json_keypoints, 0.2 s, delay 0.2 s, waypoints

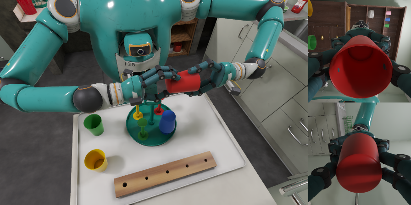R 405 40 311, 0 100 -1, 1 1 100, 52, tips 0 -36 146, 12 33 147, -12 33 147. L 405 97 308, 0 -100 0, 0 0 100, 58, tips 0 40 145, 12 -36 147, -12 -35 147. Base. Camera 683 -111 628, -57 20 -80, 28 96 4
{"right": {"points": [405.1, -80.2, 311.9, 404.2, 39.4, 274.5, 405.0, 40.2, 346.7], "thumb": [0.0, -36.5, 145.8], "index": [11.5, 32.8, 146.7], "middle": [-11.5, 32.8, 146.6]}, "left": {"points": [404.6, 217.4, 308.2, 404.9, 97.4, 347.3, 405.1, 97.3, 269.4], "thumb": [0.0, 40.0, 145.4], "index": [11.5, -35.5, 146.7], "middle": [-11.5, -34.6, 146.7]}, "base": [0.0, 0.0, 0.000]}

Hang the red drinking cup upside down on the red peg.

{"right": {"points": [404.8, -80.6, 312.0, 404.0, 39.1, 283.2, 404.6, 39.7, 338.3], "thumb": [0.0, -24.2, 143.4], "index": [11.5, 24.8, 145.2], "middle": [-11.5, 25.7, 145.6]}, "left": {"points": [404.3, 217.6, 308.1, 404.7, 97.6, 348.0, 404.8, 97.6, 268.4], "thumb": [0.0, 41.7, 145.4], "index": [11.5, -37.2, 146.7], "middle": [-11.5, -36.2, 146.7]}, "base": [-0.5, -0.1, 0.000]}
